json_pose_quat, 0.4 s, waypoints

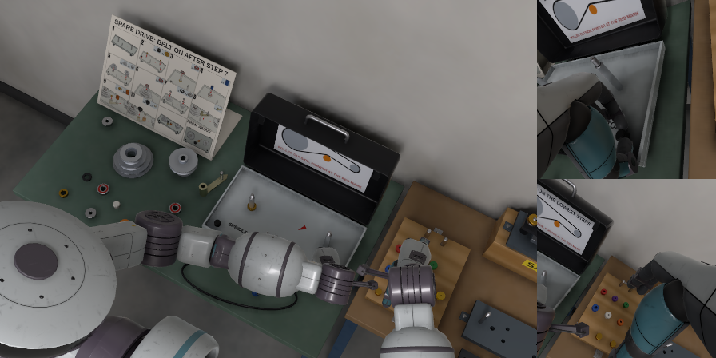R 520 -473 1116, 0 0 -100, 100 0 0, 119, tips 21 -14 152, 30 130 154, 6 130 155. L 535 -311 835, -7 -6 -100, -80 -59 10, 4, tips 24 -40 133, 27 -74 135, 9 -55 81. Base. Camera -144 -411 2537, 45 20 -87, 48 -88 5
{"right": {"position": [0.520, -0.473, 1.116], "rotation": [0.000, -0.708, -0.706, 0.003], "gripper": 0.119, "thumb": [0.021, -0.014, 0.152], "index": [0.030, 0.130, 0.154], "middle": [0.006, 0.130, 0.155]}, "left": {"position": [0.535, -0.311, 0.835], "rotation": [0.044, 0.893, -0.448, -0.020], "gripper": 0.004, "thumb": [0.024, -0.040, 0.133], "index": [0.027, -0.074, 0.135], "middle": [0.009, -0.055, 0.081]}, "base": [0.000, 0.000, 0.000]}

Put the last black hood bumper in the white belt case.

{"right": {"position": [0.520, -0.474, 1.116]}, "left": {"position": [0.534, -0.311, 0.834], "rotation": [0.042, 0.893, -0.448, -0.019], "gripper": 0.011, "thumb": [0.024, -0.034, 0.134], "index": [0.026, -0.079, 0.135]}}
